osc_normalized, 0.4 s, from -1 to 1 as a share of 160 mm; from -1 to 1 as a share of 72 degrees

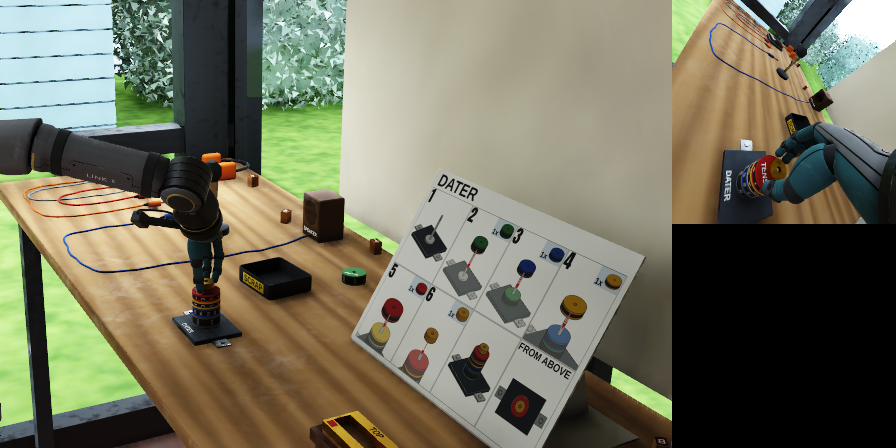R 444 -271 884, -1 0 -100, 85 53 0, 32, tips 13 17 105, 20 61 106, 5 62 106. Base. Camera -382 -1380 1459, 67 67 -33, 71 -70 4

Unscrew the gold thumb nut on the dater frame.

[-0.002, 0.001, 0.005, -0.003, -0.001, -0.601, 0.19, 0.000, 0.000, 0.000, 0.000, 0.000, 0.000, 0.000, 0.000, 0.000, 0.000, 0.000, 0.000]
